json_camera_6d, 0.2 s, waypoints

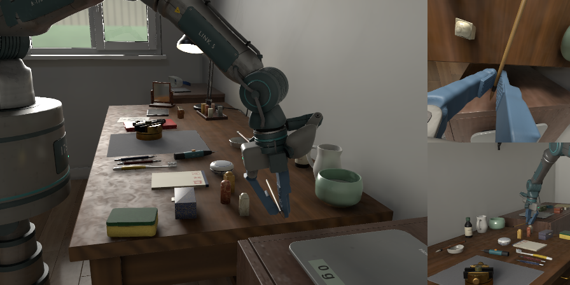R 137 137 726, 18 95 27, 98 -18 -1, 7. Camera 373, 1 -96 -28
{"arm": {"position": [0.137, 0.137, 0.726], "rotation": [-0.038, -0.271, 0.962, 0.983, -0.181, -0.013], "gripper": 0.007}}

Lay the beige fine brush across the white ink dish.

{"arm": {"position": [0.134, 0.104, 0.773], "rotation": [-0.056, -0.272, 0.961, 0.983, -0.185, 0.005], "gripper": 0.000}}
